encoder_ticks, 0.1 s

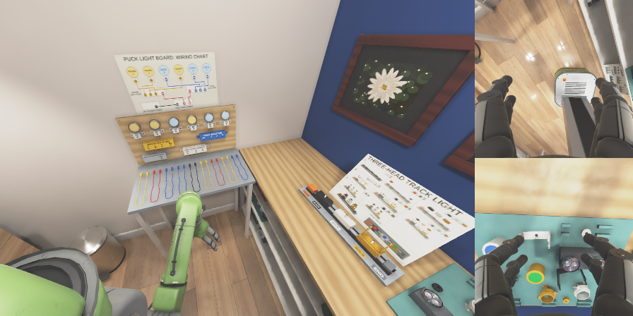R joints 78 -2 62 54 117 152 5, 180 -638 121, 1 1 -100, 82 57 1, 94, tips 18 -55 147, 18 55 146, -18 54 147, -18 -55 147. L joints 8 -34 63 86 65 -154 146, 390 243 78, 0 0 -100, 0 -100 0, 126, tips 18 74 147, 18 -74 147, -18 -74 147, -18 74 147. Torso joints 755. Base. Camera 116 17 775, 77 17 -62, 22 -98 0
2931,2030,2752,2660,3380,3779,2101,94,18,-55,147,18,55,146,-18,54,147,-18,-55,147,2144,1664,2767,3022,2786,299,3713,126,18,74,147,18,-74,147,-18,-74,147,-18,74,147,755,0,0,2048

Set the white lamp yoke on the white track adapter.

2977,2058,2714,2657,3406,3742,2084,94,18,-55,147,18,55,146,-18,54,147,-18,-54,147,2143,1665,2766,3022,2786,299,3713,126,18,74,147,18,-74,147,-18,-74,147,-18,74,147,755,0,0,2048
